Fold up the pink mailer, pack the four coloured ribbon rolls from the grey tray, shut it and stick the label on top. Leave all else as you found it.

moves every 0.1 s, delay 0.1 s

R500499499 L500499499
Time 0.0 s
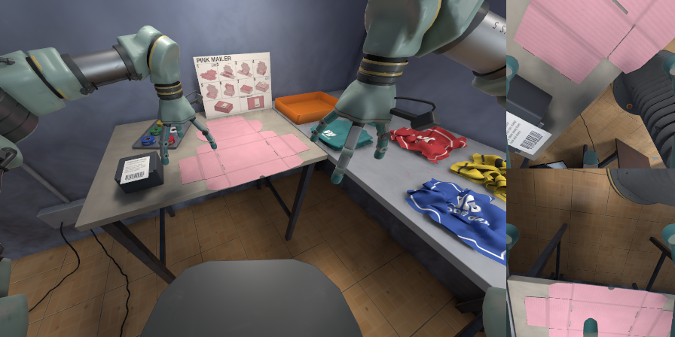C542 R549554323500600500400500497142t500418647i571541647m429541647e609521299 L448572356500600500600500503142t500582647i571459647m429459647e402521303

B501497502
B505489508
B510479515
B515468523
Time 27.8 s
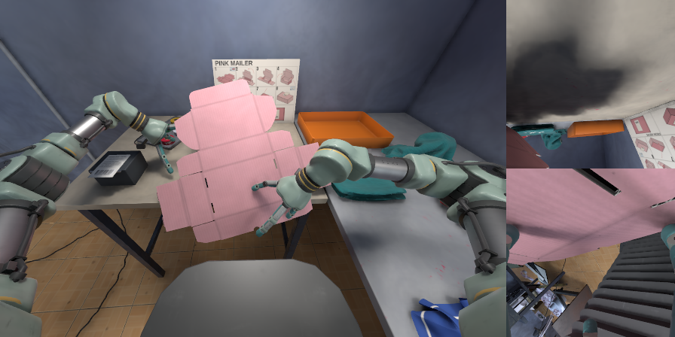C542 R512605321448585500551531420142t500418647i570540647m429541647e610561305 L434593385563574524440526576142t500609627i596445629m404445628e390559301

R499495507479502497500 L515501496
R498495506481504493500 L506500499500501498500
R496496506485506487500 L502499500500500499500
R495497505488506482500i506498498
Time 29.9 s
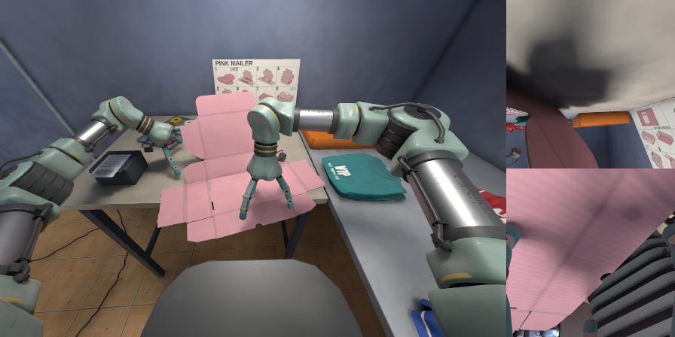C542 R505599325495596471529473408142t500421648i571541647m429541647e575541321 L437594384566572523442528577142t500609627i596445629m404445628e390561301

R484508504493523503500 L493495504502499503500
R483508506493522504500t500492497 L492495504502499503500
R482508507493521506500t500490497 L492496504502499503500
R483508507493521508500t500490496 L492496504502499503500
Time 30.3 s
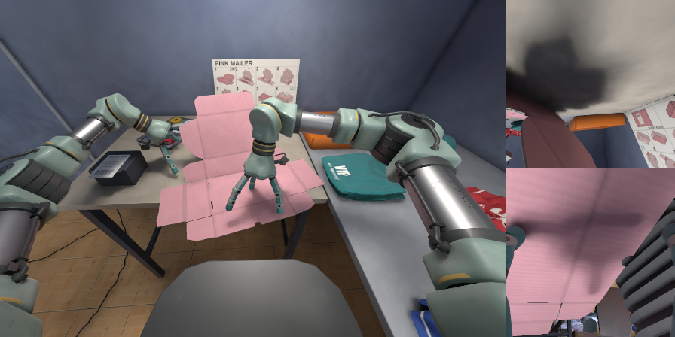C542 R499598327482594472504472404142t500423648i571541647m429541647e576546322 L434592386562574526440524576142t500609627i596445629m405445629e390559301

R485507507493520510500t500490496 L494496504
R487507507493519511500t500490496 L496496503501500502500m498499498
R489506507493518513500 L497497502501499502500
R491505506492518515500 L497498501
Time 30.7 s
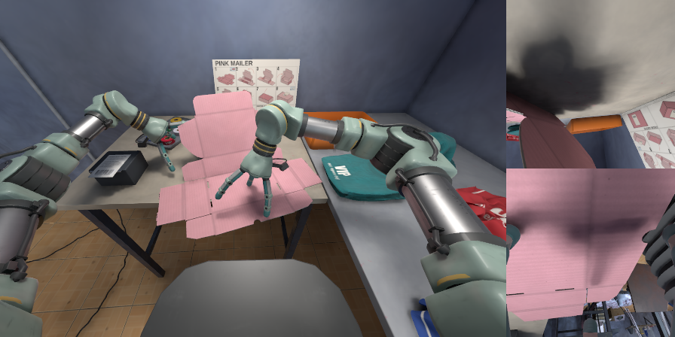C542 R493598329466591476486469406142t500418646i571541647m429541647e579552321 L431591388560575527439522576142t500609627i596445629m405445629e390558302

R494505505492516516500 L498498501m499498498
R497505503492515518500t500495498 L499498501501500501500
R500505502493512518500t500496498
R502505501493510519500t500497499 Lm498498497
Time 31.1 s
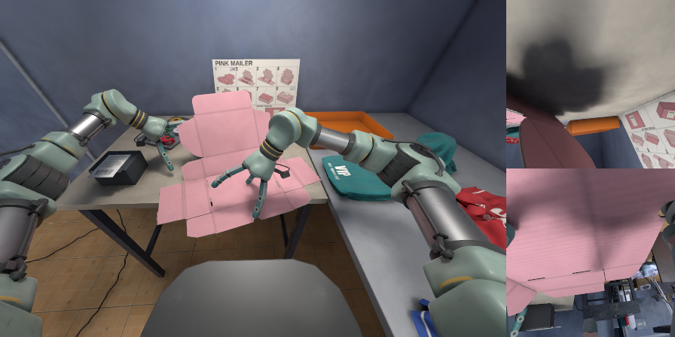C542 R490596332442580484472462412142t500415645i571541647m429541647e590564316 L430591388559575529438520576142t500609627i596445629m406445629e390557302

R503506500493507518500t500498499 L501499499m497498497
R504507499493505517500e518533483
R504508498494503516500t500499500
R504508498494502515500t500499500
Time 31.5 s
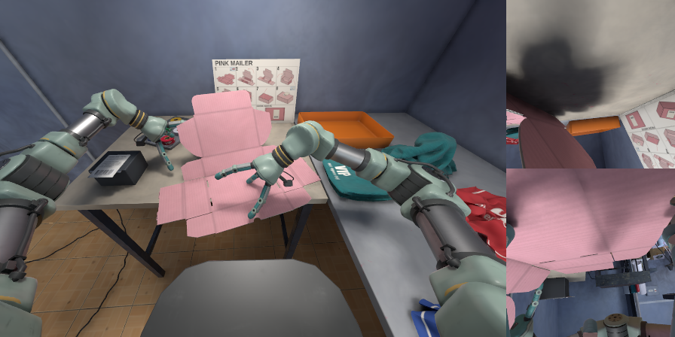C542 R490595333426566489473456414142t500415645i571541647m429541647e597574310 L430591388559576529438520576142t500609627i596445629m404444628e390557302

R503508498494501513500 Lm498499498
Rt500499500
Rt500499500
Rt500499499 Lm499500499
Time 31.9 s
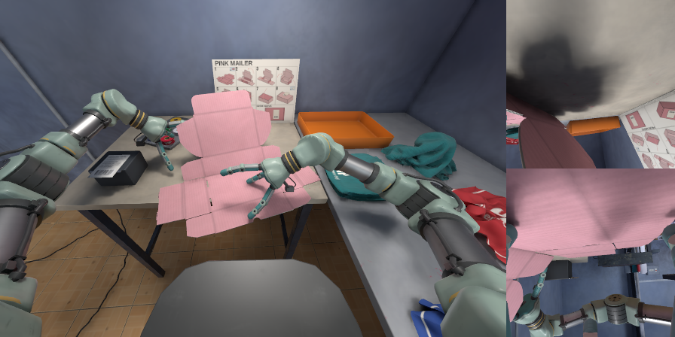C542 R492595333418556491477453414142t500417646i571541647m429541647e601579307 L430591388559576529438520576142t500609627i596445629m403444627e390557302

Rt500499499 Lm500500499
hold
hold
Rt500499500
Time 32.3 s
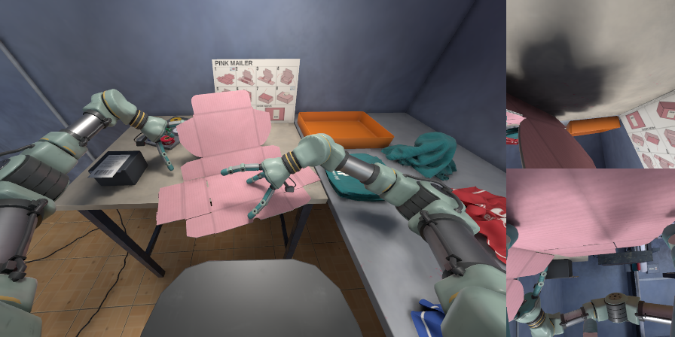C542 R492595333418556491478453415142t500418646i571541647m429541647e601579307 L430591388559576529438520576142t500609627i596445629m406446630e390557301

R498508496 L500498496500500501500
L500494483499498507500m496497496
L499490467498495514500m495496495e477494482
L499486456498494519500e473488477
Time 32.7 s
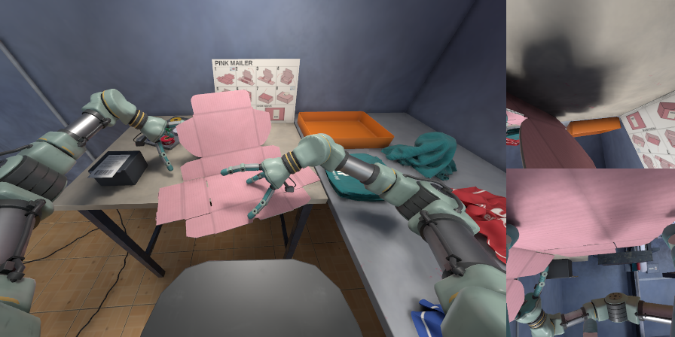C542 R492595333417556491478453415142t500419647i571541647m429541647e601579306 L430590385555579529436517575142t500609627i596445629m405446629e385556297

L499486452497493521500
L501484453494495520500
L503481456491496518500
L504477458487497516500m500499499
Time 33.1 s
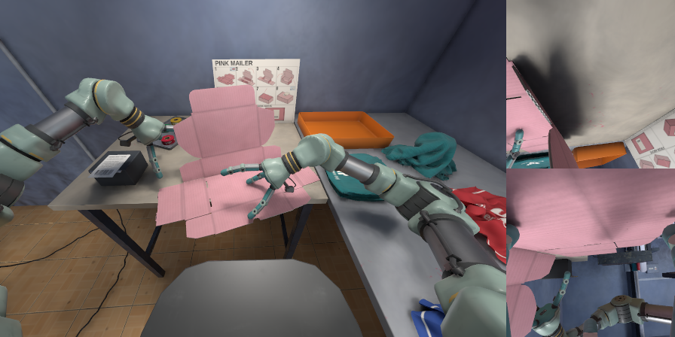C542 R492595333417556491478453415142t500418647i571541647m429541647e601579307 L429585368531591528427504568142t500609627i596445629m402444627e379548291

L506476459484498515500
L510480456483499516500m500499499
Rt500497499 L515487454484499517500
L518500456487500517500
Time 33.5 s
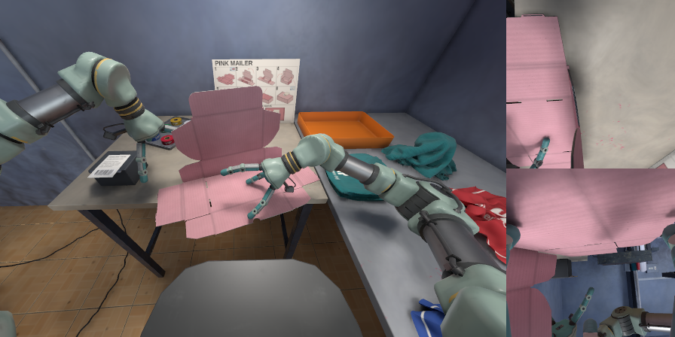C542 R492595333417556491478453415142t500419647i571541647m429541647e601579307 L431578352511599510424502565142t500609627i596445629m405445629e382536293

L519513463490500516500
Rt500496499 L517527474493500513500
L514536485495501510500
L511539494497501507500
